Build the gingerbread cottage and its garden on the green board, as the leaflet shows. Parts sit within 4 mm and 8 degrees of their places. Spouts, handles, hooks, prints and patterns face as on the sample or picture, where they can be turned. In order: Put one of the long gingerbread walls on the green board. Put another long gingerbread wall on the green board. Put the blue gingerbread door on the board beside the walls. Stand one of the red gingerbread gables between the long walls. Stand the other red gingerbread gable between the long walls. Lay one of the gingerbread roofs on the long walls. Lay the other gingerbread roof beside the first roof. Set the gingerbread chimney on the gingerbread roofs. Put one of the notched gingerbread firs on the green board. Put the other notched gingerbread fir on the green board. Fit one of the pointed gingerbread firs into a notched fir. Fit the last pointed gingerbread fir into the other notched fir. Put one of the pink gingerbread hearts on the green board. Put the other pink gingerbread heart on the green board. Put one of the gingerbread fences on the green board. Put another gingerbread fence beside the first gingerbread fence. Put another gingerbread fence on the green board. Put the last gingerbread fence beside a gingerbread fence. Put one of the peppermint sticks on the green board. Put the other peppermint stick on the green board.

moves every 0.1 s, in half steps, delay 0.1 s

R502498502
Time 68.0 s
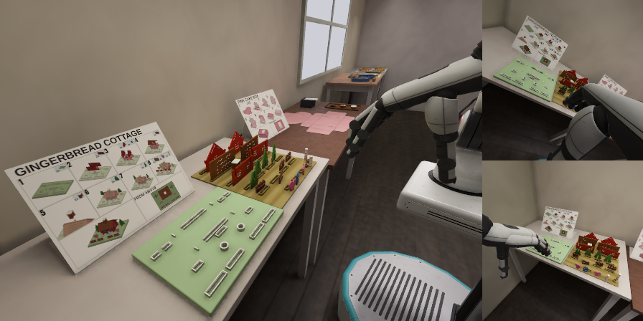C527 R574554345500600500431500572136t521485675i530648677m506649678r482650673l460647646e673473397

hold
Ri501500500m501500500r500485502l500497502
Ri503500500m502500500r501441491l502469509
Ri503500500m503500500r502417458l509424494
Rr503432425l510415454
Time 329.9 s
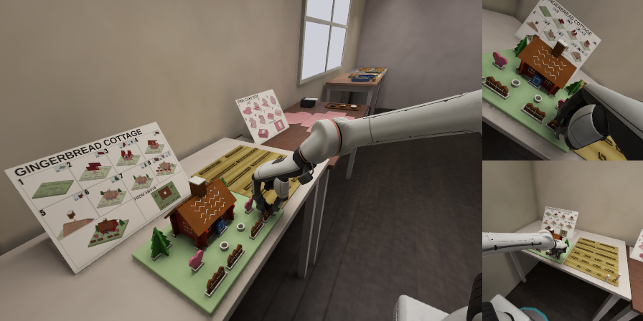C527 R515610380496600503417495555004t521553677i534578678m509578678r486561580l469559572e613515291

Rt500499500i500502500m500502500
Rt500498500i500503500m500503500
Rt500494500i500506500m500506500r500499502l500499502
Rt500495500i500506500r500496505
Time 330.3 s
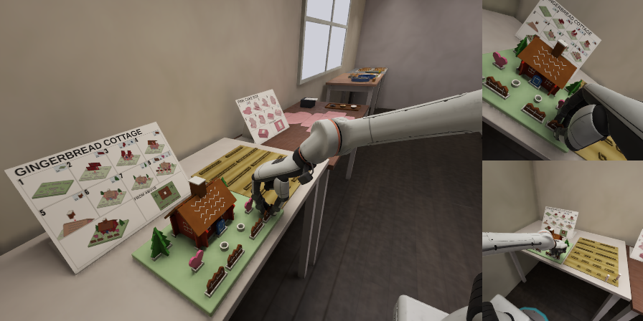C527 R515610380496600503417495555010t521550677i534582678m509582677r486561580l469559573e613515291

Rm500504500r500497509l501497507
Rr500499506l501498505
R500496500r500500504
R500482500r500500503l500500502
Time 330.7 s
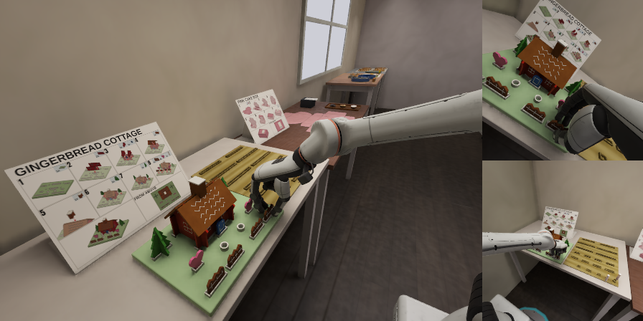C527 R515610380496600503417495555017t521547676i534586678m509586677r486558588l469556579e613515291

R502462500l500500502
R507438506500504500500r500500503l501500502
R513424515500510500500t500497500i500503500m500503500r500500503l501500502
R525430534500520500500t500494500i500506500m500506500l501500502
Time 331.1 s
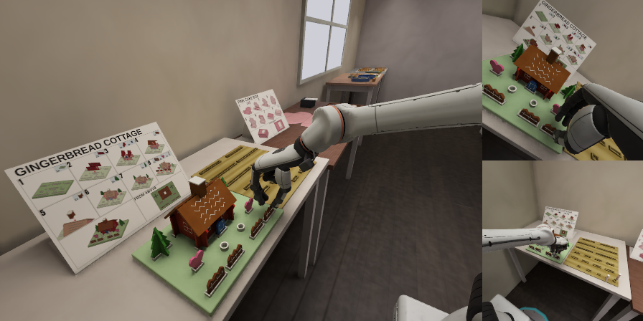C527 R516598382495600504419494558019t521546677i534586678m509587677r486557592l470556582e615515288

R536450551500530498500r500500502l500500503
R542472560500536498500
R544488563500536500500l500499502
R546500563500536498500
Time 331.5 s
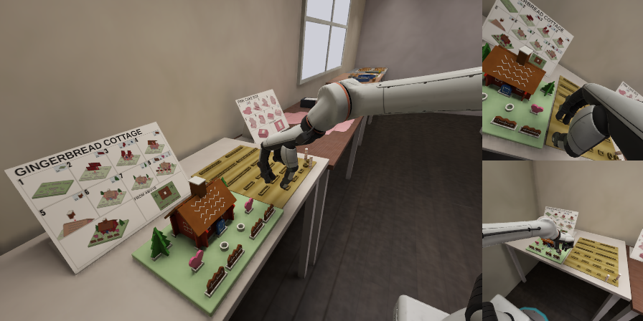C527 R524590394496600504436494576029t521541676i534592678m509592677r486557594l469556585e615515288

R546504563502536498500
R544504561502536498500
R546504563502538498500
R544504561502536498500
